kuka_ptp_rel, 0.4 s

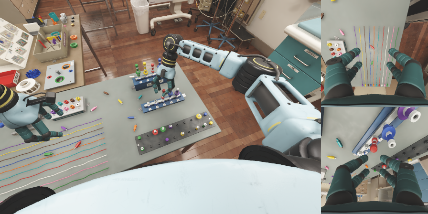R joints 73 26 -80 72 -79 91 -8, 482 -81 125, -34 27 -90, -62 -79 0, 25, tips 19 -21 131, 19 20 131, -19 20 131, -19 -20 131. L joints 81 91 -67 139 -79 99 -121, 314 304 253, 0 -1 -100, -98 -19 0, 61, tips 18 38 131, 19 -39 131, -19 -38 131, -19 38 131. Torso joints 776. Base. Head -10 60. Camera 119 -10 609, 49 -9 -87, -17 -98 0

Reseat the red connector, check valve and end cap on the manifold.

R: PTP_REL {A1 -0.69, A2 4.04, A3 1.27, A4 4.13, A5 -0.39, A6 -5.52, A7 13.49}
R: GRIP(25.5)
